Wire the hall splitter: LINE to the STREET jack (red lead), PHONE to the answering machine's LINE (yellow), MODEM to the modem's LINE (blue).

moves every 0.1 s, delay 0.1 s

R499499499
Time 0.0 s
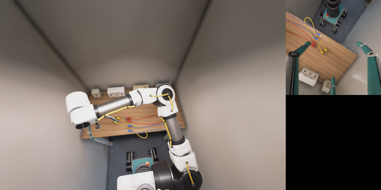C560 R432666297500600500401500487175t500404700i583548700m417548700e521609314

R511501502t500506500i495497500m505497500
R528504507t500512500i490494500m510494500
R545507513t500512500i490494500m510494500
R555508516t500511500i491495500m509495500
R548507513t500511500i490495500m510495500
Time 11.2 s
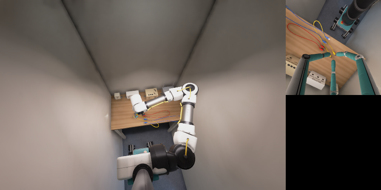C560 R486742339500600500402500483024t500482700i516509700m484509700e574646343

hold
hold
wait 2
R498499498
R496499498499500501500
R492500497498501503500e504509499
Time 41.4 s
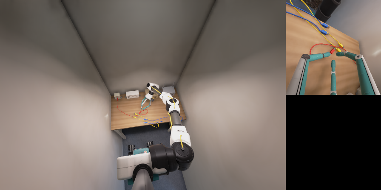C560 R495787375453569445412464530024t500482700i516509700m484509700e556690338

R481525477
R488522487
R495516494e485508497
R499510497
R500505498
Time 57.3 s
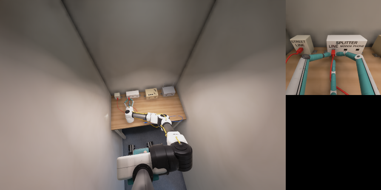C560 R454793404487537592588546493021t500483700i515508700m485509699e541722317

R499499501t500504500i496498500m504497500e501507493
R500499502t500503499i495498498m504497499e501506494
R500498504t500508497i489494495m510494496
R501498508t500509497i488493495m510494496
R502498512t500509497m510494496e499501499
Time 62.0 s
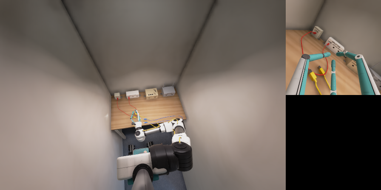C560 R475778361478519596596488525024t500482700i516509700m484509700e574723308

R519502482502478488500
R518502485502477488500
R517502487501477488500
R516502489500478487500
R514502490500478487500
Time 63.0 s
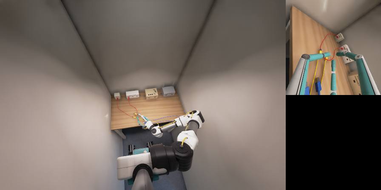C560 R485781349434534567554459574024t500482700i516509700m484509700e599696316

R505505500496478486500
R503505502495479485500
R501505503495480485500
R499505503494480485500
R496506503493481485500
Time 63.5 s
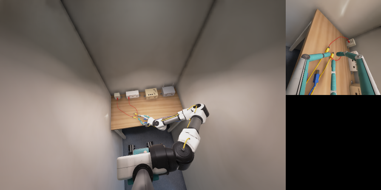C560 R487785348425550544522456587024t500482700i516509700m484509700e600680323

R496505504493484487500
hold
hold
R499499499499498498500
R500499499
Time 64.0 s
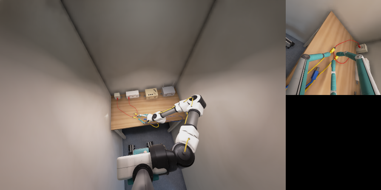C560 R486788347427563526499461592024t500482700i516509700m484509700e592667333

hold
hold
hold
R487503503500498498500
R475508506499495496500
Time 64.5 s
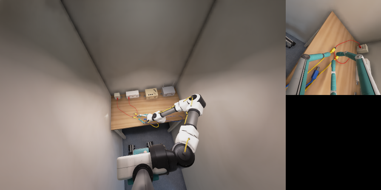C560 R486788348427564525498462592024t500482700i516509700m484509700e591667333

R466514509498493494500
R466518509498492493500
R475519507
R485518503
R492515501
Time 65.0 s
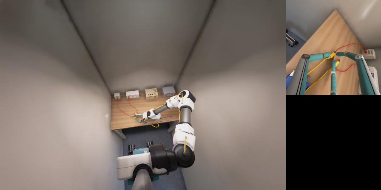C560 R476794350430569518488464592024t500482700i516509700m484509700e575666341

R494510500
R494506500
R493502500
hold
R496499500
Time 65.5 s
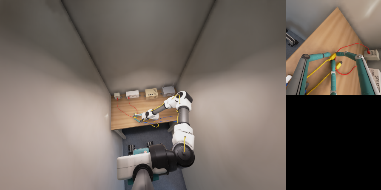C560 R474798351430569517487464592024t500482700i516509700m484509700e571669341

hold
hold
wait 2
Rt500501500i504503500m504498501
Rt500505501m508495498
Rt500504500i504503499m508495497
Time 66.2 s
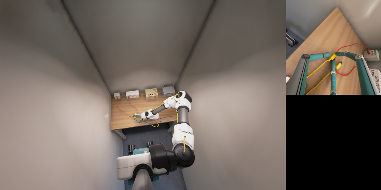C560 R473798351430569517487464592024t500482700i516509700m484509700e570669342

Rt500506500i505503500m508495497
Rt500508498i505503500m508495497
Rm508494496
Rm506492497
Rm505489497
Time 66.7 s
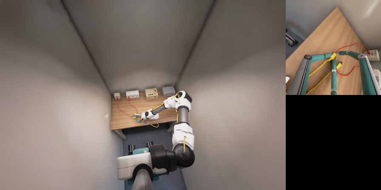C560 R473798351430569518487464592021t500487700i524514700m493507698e570669342

hold
hold
R499498499t500502499i495497500m496500501
R499496499i490494500
R499494499i489494500
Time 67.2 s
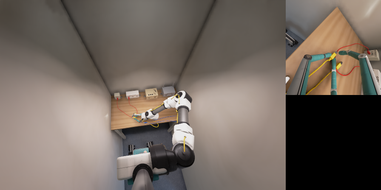C560 R473798351430569517487464592021t500486700i524514700m493507698e570669342

R499492499i489494500
R500488499t500503499i498499499m503497499
R500484498t500508497i494496496m510493496
R499480498t500513495i490494494m516490493
R499479499t500514495i488493495m516489493
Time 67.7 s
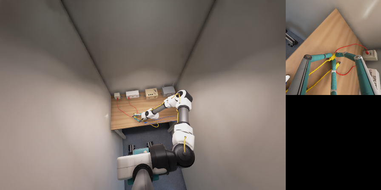C560 R473795351430569518487464592013t500488699i511507698m490508699e570666342

R499483499i492495497m514487493
Rt500513496i494496498m513485493
Rt500509498i499500500m508488496
Rm508487496
Rt500509497
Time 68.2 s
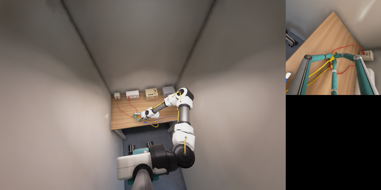C560 R473790351430569518487464592007t500490699i506504696m493509698e570661343

hold
hold
R499497498499507504500m509486495
R499496498498513508500
R499495497496519511500t500510496i498500499m509485494
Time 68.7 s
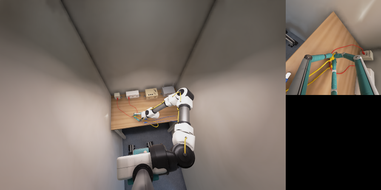C560 R473790351430569518487464592007t500489699i507504696m492508699e571661343

R499494498496521513500m509485494
R498494499496521514500t500511496m510484494
R497494501496521514500i498499500
R496495502495521514500
R495495503494520515500t500512496i497499500m511484493
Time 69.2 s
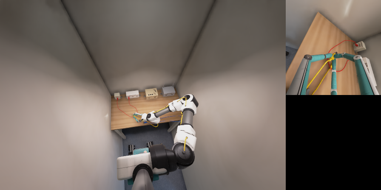C560 R472787352427560532516469594007t500489699i506504696m491508699e583674336

R494496505494520516500m511483493
R494496507493520516500i497499499
R493497509493519516500t500513496
R493497512492518516500m511483493
R492498515491517517500i497499499m512482493
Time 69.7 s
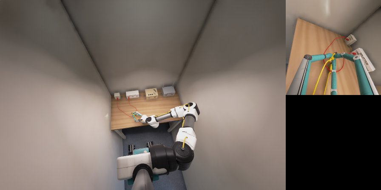C560 R470785356427547549548485586007t500489699i506504696m491507699e589689327

R493498518489516517500
R494498521488516517500t500513495m512482492
R496499525487515517500
R497499528486513517500
R500499531485512517500
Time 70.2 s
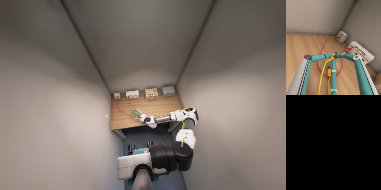C560 R468784363429540558566508575007t500489699i506504696m491507699e590699321

R502499533484511516500
R505500535483511516500
R507500537483511515500
R509501537483511515500
R511501536483511516500
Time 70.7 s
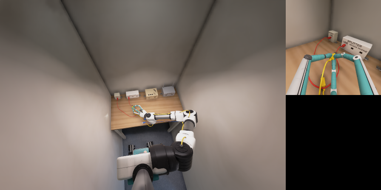C560 R469784376430537561572538559007t500489699i506504696m491507699e591702318

R513501535483511516500
R513501534484512516500
R513502532485513516500
R512503530486513517500t499513495i498499499
R511504527487514517500
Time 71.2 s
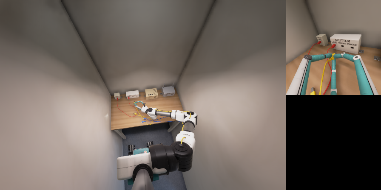C560 R474785392432536564567566534007t500489699i506504696m491507699e591705315

R510504524488514518500e494521485
R508505522489514518500e492523483
R505506519490514519500e489527480
R504506517490515519500t499513496i499499500m513482492e486531476
R501507514491515519500
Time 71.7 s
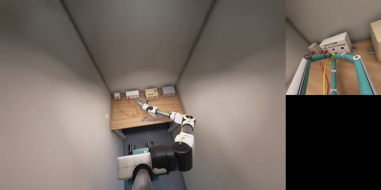C560 R478787402436532570554583512007t500489699i506504696m491507699e588713310

R501506512492515518500
R500505507495511513500
hold
R500500501499503503500t500515495i492495497m516489493
hold
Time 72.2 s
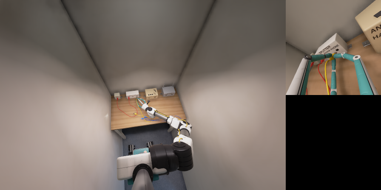C560 R479789408443526578533594493007t500489699i506504696m491507699e582724301

R499499499
Rt500512496i495497498m513488494
Rt500510497i497498499m510489495
hold
hold
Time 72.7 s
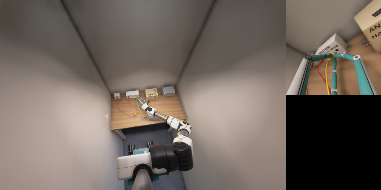C560 R479790408443525578532594493007t500490699i506504696m492509699e582724301

R501498503501503499500
R502498507502506498500
R500499509
R498501507501504499500
R496502506
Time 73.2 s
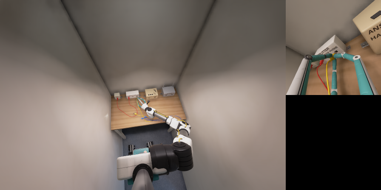C560 R480789409446525580533594493007t500490699i506504697m492509699e580725301

R495502504
R495502503
R496501503
R498501502500499500500
R501501502500497500500i496497498m511488495
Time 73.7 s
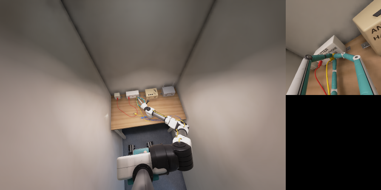C560 R479791412448525582533594492007t500490699i506504696m492509699e577726302

R502502504500495500500t500512496i494496498m513487494
R503503504500494500500t500514495i492495497m515486493
R503503505500494500500i491495497m516486493
R503503505500494499500
R501502505
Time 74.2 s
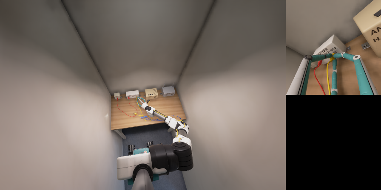C560 R479792413443525579533594494006t500490699i507503696m493510699e577726302

R500502506m515485492
R499501505
R499500505
hold
hold
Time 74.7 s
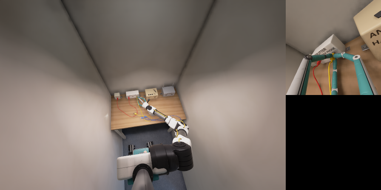C560 R480792414440525576534594496006t500491698i507503696m494510700e577727302

hold
R499499501m515485492
R498498499t500508497i495498498m509489494
R496497496501502495500t500498500i503503501m499495498
R495497494502504490500t500492501i508506503m492499500
R494497492504506484500t500491501i509506503m490499500
